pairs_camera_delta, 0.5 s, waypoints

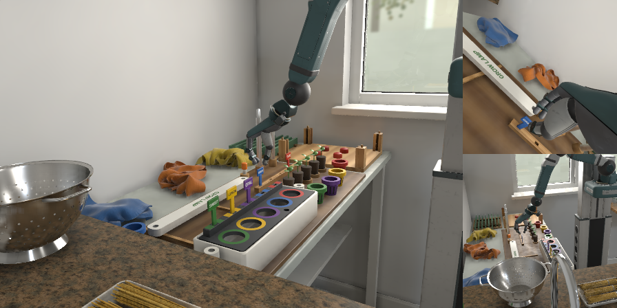R 87 19 1141, 6 96 28, -84 -11 54, 17, tips 15 31 125, 21 63 126, 4 63 125. Base. Camera 427, -4 -97 -26

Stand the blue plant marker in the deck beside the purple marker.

position x=-1 y=+28 z=+9 grip=-12 thumb thumb_x=+0 thumb_y=+6 thumb_z=+0 index index_x=+0 index_y=-7 index_z=+0 middle middle_x=+0 middle_y=-5 middle_z=+0 | base forward=+0 left=+0 turn_left=+0.0
